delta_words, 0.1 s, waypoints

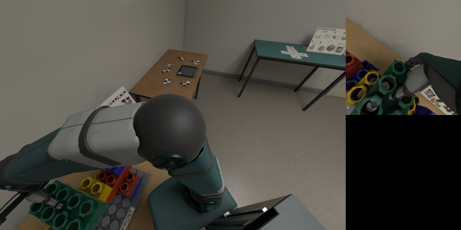R -411 507 62, 15 96 -24, -93 22 30, 83, tips 16 -2 125, 21 96 126, 4 97 125. Base. Camera 856, 0 75 66, 100 0 0

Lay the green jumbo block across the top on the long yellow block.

R down 4 away 1 tipaway 0 close 15t500515501i500489501m500493500 B501500500
